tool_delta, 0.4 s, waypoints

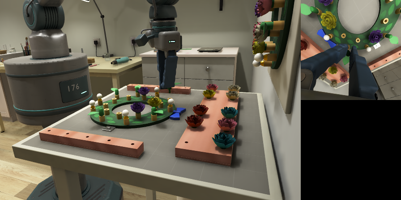R 36 162 631, 0 100 1, -25 -1 97, 10. Camera 1024, -2 31 95, 100 5 0

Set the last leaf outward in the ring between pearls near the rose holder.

R500499504501500501497
